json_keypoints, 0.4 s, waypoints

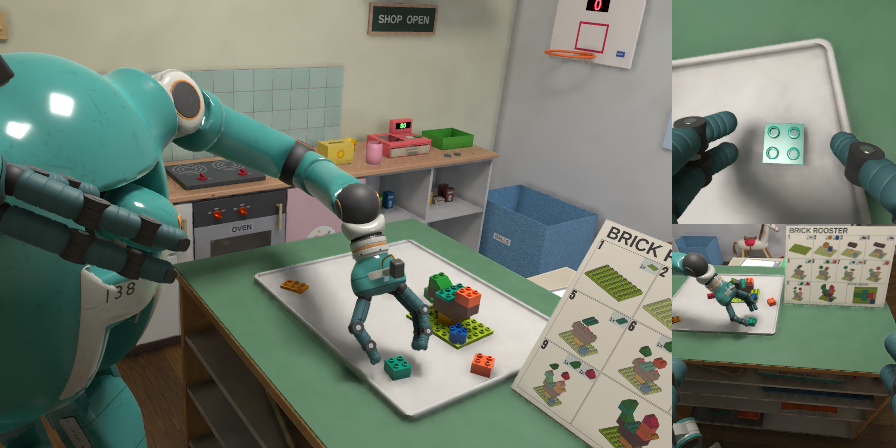R 338 -285 413, 48 75 -46, 85 -53 2, 126, tips 0 -75 146, 12 74 147, -12 74 147. L 479 186 53, 44 -36 -82, -74 -67 -10, 61, tips 0 40 146, 12 -39 147, -12 -39 147. Base. Camera 614 -641 591, -27 89 -38, 95 31 6
{"right": {"points": [280.4, -374.5, 467.8, 276.1, -245.9, 411.4, 399.8, -323.6, 414.0], "thumb": [0.0, -74.9, 145.6], "index": [11.5, 73.6, 146.7], "middle": [-11.5, 73.6, 146.7]}, "left": {"points": [425.7, 229.7, 151.5, 448.8, 158.9, 49.0, 508.9, 213.3, 57.4], "thumb": [0.0, 39.9, 145.7], "index": [11.5, -38.6, 146.6], "middle": [-11.5, -38.7, 146.8]}, "base": [0.0, 0.0, 0.000]}

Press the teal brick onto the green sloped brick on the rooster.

{"right": {"points": [280.5, -374.6, 467.6, 276.2, -245.9, 411.2, 399.9, -323.6, 413.8]}, "left": {"points": [426.8, 232.0, 131.5, 454.0, 165.1, 29.5, 505.3, 211.1, 36.5], "thumb": [0.0, 33.0, 145.7], "index": [11.5, -31.9, 146.7], "middle": [-11.5, -31.9, 146.8]}, "base": [0.1, 0.0, 0.000]}
